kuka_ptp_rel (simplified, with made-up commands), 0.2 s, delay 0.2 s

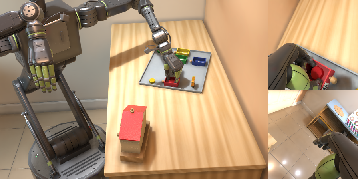R joints 124 38 -88 103 -96 102 -99, 472 -160 360, -1 0 -100, 94 -34 0, 96, tips 15 -12 123, 21 106 124, 4 106 125, -13 107 122, -28 104 102. L joints 93 96 -113 113 60 -39 35, 403 461 27, 0 0 -100, -100 -7 0, 19, tips 15 -23 124, 15 -70 126, 6 -44 67, -10 -41 59, -22 -41 53. Torso joints 326. Base. Camera 1395 -447 1000, -66 45 -61, 59 81 -4

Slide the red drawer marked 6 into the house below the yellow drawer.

L: PTP_REL {A1 0.87, A2 1.01, A3 2.34, A4 1.38, A5 1.78, A6 -3.09, A7 -2.22}
L: GRIP(21.5)
L: SET_thumb({thumb_x -0.1, thumb_y 2.9, thumb_z 0.0})
L: SET_index({index_x 0.0, index_y -3.0, index_z 0.0})
L: SET_middle({middle_x 0.0, middle_y 0.5, middle_z 0.9})
L: SET_ring({ring_x 0.0, ring_y 0.3, ring_z 1.0})
L: SET_little({little_x 0.6, little_y 0.1, little_z 1.5})
